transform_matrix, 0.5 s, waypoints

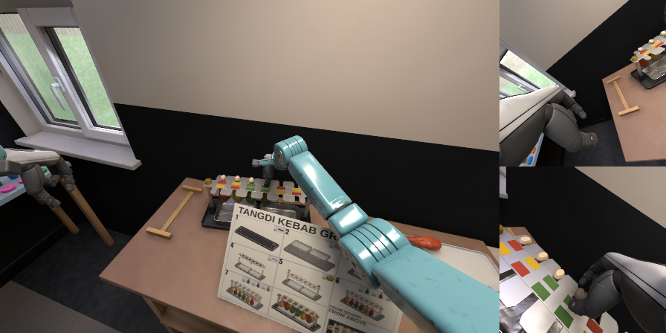R 672 -122 178, 3 16 -99, 100 -7 2, 18, tips 15 23 124, 15 71 126, 7 43 70. L 487 371 334, 0 0 -100, -100 0 0, 20, tips 15 -22 124, 15 -71 126, 6 -43 74. Base. Head -6 36. Camera 129 -9 643, 80 -8 -59, -10 -99 0
right matrix: 0.067 0.997 0.034 0.672 0.985 -0.072 0.157 -0.122 0.159 0.023 -0.987 0.178; gripper: 0.018; thumb: 0.015 0.023 0.124; index: 0.015 0.071 0.126; middle: 0.007 0.043 0.070
left matrix: 0.000 -1.000 -0.001 0.487 -1.000 0.000 0.000 0.371 0.000 0.001 -1.000 0.334; gripper: 0.020; thumb: 0.015 -0.022 0.124; index: 0.015 -0.071 0.126; middle: 0.006 -0.043 0.074
base: 0.000 0.000 0.000
head: -0.101 0.635

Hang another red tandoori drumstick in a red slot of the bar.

right matrix: 0.067 0.997 0.034 0.670 0.985 -0.072 0.157 -0.125 0.159 0.023 -0.987 0.203; gripper: 0.020; middle: 0.007 0.043 0.074
